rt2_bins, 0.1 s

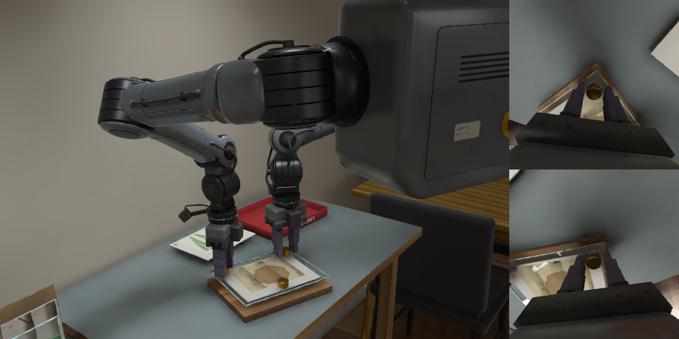R 453 1 59, 0 0 -100, 3 -100 0, 36. L 446 178 59, 0 0 -100, 70 -71 0, 36. Base. Camera -587 641 682, 84 -45 -32, -47 -88 -1

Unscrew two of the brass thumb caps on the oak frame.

0 128 129 128 127 129 86 157 128 128 127 128 128 85 157 128 128 128
